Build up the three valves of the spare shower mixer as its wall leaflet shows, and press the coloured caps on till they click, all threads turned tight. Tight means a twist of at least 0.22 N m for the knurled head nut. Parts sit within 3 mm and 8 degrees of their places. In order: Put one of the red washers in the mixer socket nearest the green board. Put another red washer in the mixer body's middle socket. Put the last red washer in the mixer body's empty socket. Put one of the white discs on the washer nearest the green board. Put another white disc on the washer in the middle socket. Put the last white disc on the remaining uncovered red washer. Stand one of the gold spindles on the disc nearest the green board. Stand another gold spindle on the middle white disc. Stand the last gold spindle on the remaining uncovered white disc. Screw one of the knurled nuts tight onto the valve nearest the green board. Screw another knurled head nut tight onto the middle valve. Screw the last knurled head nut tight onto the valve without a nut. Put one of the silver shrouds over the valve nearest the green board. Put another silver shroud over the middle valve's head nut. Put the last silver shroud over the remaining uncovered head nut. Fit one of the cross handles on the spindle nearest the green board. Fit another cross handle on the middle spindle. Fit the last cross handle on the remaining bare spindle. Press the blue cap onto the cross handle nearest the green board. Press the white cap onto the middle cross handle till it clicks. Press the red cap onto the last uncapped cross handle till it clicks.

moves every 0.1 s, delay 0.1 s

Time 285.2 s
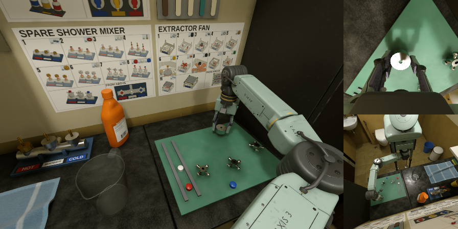C535 R555608383500600500587500451045e569566295 E487534

R460471487500497500500
R453478485500494500500
R450483484499492501500
R449488483499491501500
R448492483499491501500
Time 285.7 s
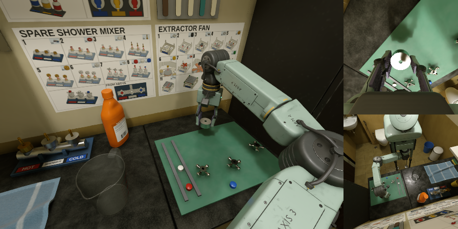C535 R530594374501600500592500461045e566558295 E487534

R447495483499490500500
R448497484500490500500e490493510
R448498484500491501500e489493511
R448498483499491501500
R447498483499491501500
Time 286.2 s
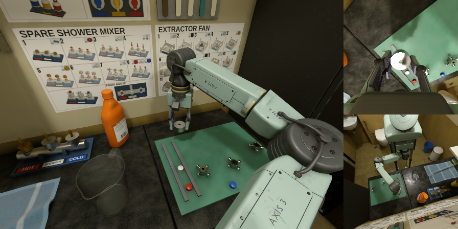C535 R504593366501600500597499476045e562555299 E487534

R447498484500491501500
R448498484500491501500
R448498484500491501500
R448498484500491500500
R447498484500493500500
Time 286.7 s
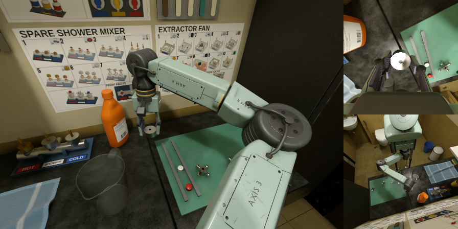C535 R473592356501600500600499495045e548552311 E487534

R448499485500495500500
R448499485500496501500e466491517
R448498485500497501500e465491515
R448497485500497501500e462492515
R448499485500497501500
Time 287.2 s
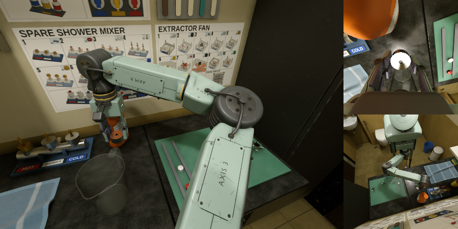C535 R447591348501600500600499502045e533548319 E487534

R448499486500497501500
R448499486500497500500
R448498486500497500500
R447498487500497501500
R446498488500497501500
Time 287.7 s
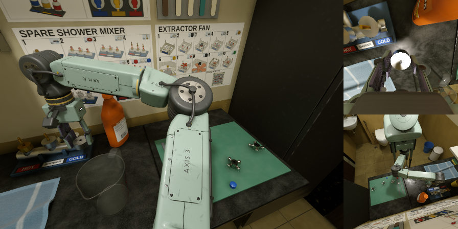C535 R416590340501600499600499508045e504545326 E487534

R446497489
R445496491501497501500
R446496494501497501500
R447496498
R448494505501499501500
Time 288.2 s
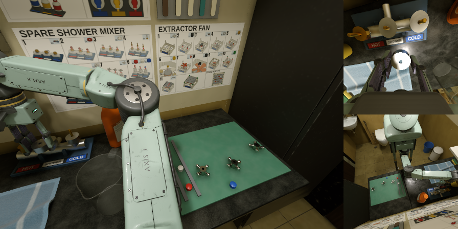C535 R387588336501600499599499512045e474546324 E487534

R449492511
R456491519501499501500
R464493524
R476499521501499500500
R485507515
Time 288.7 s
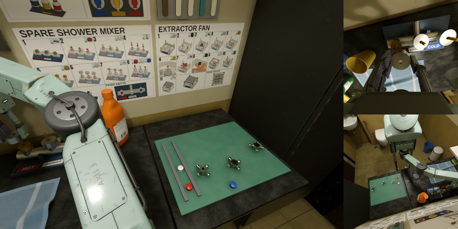C535 R366584343500600499599500513045e450549314 E487534

R493510509
R498510504
R500507501
hold
R501500501
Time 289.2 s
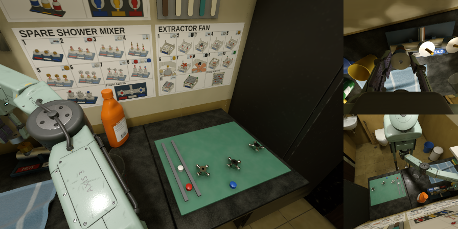C535 R363589346501600500599499514045e443552311 E487534

hold
hold
hold
R500503500
R499507501
R499509501
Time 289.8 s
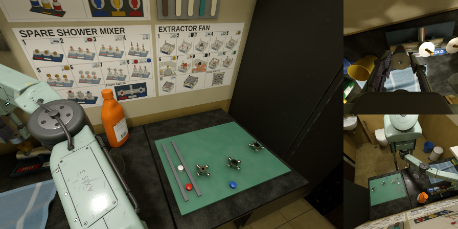C535 R364590346500600500599500514045e443553312 E487534

R500509500
R501512500
R500515500
R500517500
R500516500
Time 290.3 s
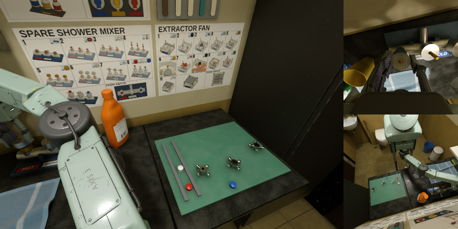C535 R363596346501600500599499514045e445556314 E487534

R500513500
R500508500
R500503500
R500501500
hold
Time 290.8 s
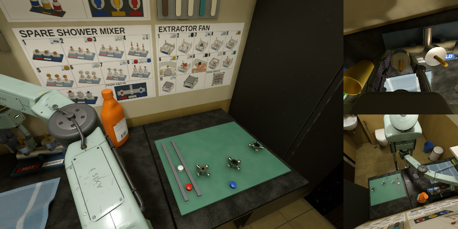C535 R363601346500600500599500514045e446557316 E487534

hold
R500501500500500500513
hold
hold
hold
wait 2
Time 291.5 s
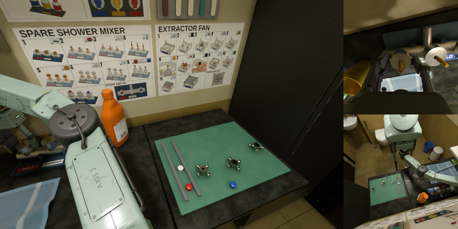C535 R363601346500600500599500514058e447557316 E487534

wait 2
R500493500
R500485500
R501474498
R503468496
R510472486500498500500
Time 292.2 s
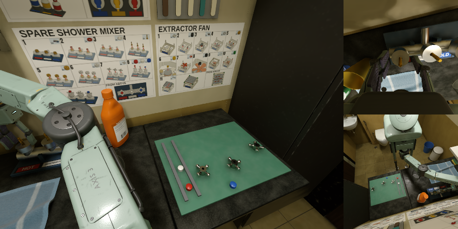C535 R364595346500600500599500514059e445555314 E487534

R520484477500495500496
R532495471500492500500e549485522
R540505470500490500500e555488522
R549508477499489500500
R555507489499489500500
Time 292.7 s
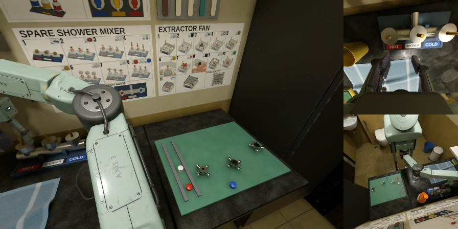C535 R378589333500600502596500527055e470546323 E487534

R557505499498492499500
R556503505
R556503509499502499500
R556503512499506500500
R556502514499508500500
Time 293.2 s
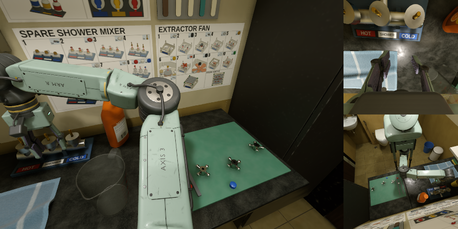C535 R405591334500600501594500534055e494546327 E487534

R556502516499509499500
R554501517499509499500e547500490
R553501518499509499500
R553501519499509499500
R553501520500508499500
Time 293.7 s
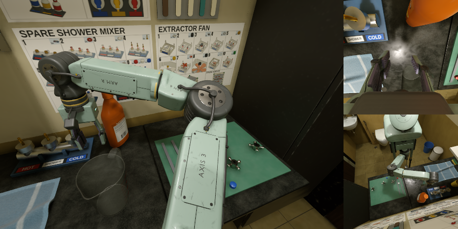C535 R437591343499600500599500517055e526548322 E487534

R554500520500508499500
R554500520500509500500
R552501519500509500500
R553502519500508499500e531503480
R554502517500508499500
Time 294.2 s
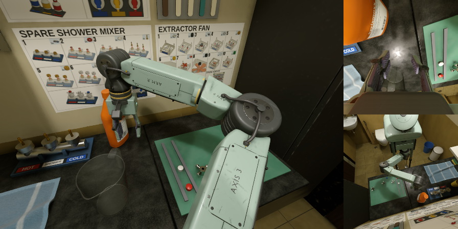C535 R466591354499600500600501501055e546551312 E487534

R555501516500509499500
R554502515500509500500
R554503515500508500500
R554503513500508499500
R555503511500509499500
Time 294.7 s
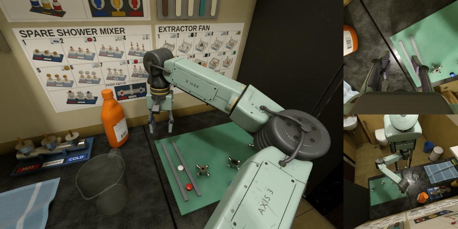C535 R495593363499600500599501486055e560555301 E487534

R555504509500511499500
R556505508500513500500
R554505506500515500500
R555505505500517499500
R556506503500519499500
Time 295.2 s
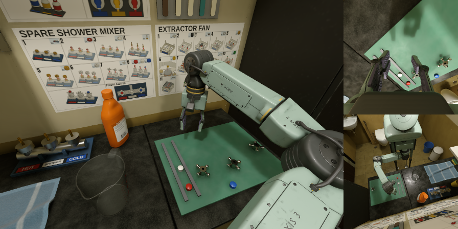C535 R525595367499600500593501463055e570558290 E487534

R555506501500519499500
R554507499500519499500
R555508497500519499500e509499482
R554508495500519500500e509501482
R556508494501519500500
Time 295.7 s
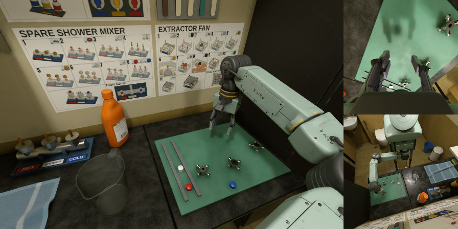C535 R555599367500600500574500433055e575560281 E487534

R554510492500519499500
R553511490500518499500
R545510491500514499500
R537510493500510499500
R524510496
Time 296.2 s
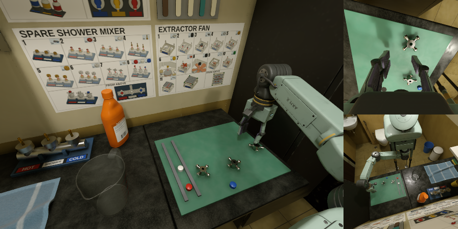C535 R582604363500600500550500413055e579563274 E487534

R513510498
R504506499
R501502500
hold
hold
